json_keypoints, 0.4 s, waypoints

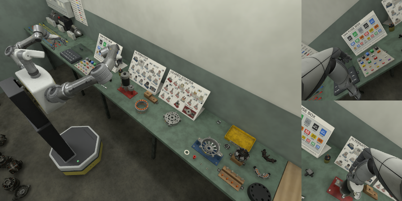R 636 -193 303, -1 10 -100, 100 4 0, 1, tips 16 37 134, 17 61 136, 7 48 72, -11 45 64. L 432 457 306, 0 0 -100, -100 0 0, 104, tips 9 10 133, 25 -112 135, 6 -113 135, -11 -113 131. Base. Camera -88 -1242 1254, 49 43 -76, 67 -74 2
{"right": {"points": [636.8, -204.1, 422.7, 625.6, -193.0, 303.2, 646.7, -192.3, 303.2], "thumb": [16.4, 37.4, 134.2], "index": [17.2, 61.3, 135.8], "middle": [6.9, 48.2, 71.6], "ring": [-10.6, 45.2, 63.7]}, "left": {"points": [431.2, 456.6, 425.5, 369.7, 456.5, 305.3, 493.4, 456.6, 305.7], "thumb": [8.8, 9.9, 133.1], "index": [24.9, -112.5, 134.8], "middle": [6.5, -112.6, 135.3], "ring": [-11.4, -113.3, 131.3]}, "base": [0.0, 0.0, 0.000]}

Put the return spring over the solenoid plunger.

{"right": {"points": [636.6, -205.8, 422.5, 626.0, -193.9, 303.1, 646.4, -193.2, 303.1], "thumb": [17.3, 44.6, 132.4], "index": [18.2, 55.0, 133.9], "middle": [6.9, 48.1, 71.3], "ring": [-10.6, 44.3, 63.6]}, "left": {"points": [431.7, 455.7, 425.9, 369.7, 455.6, 306.0, 493.4, 455.6, 305.8]}, "base": [15.3, -91.4, 0.005]}
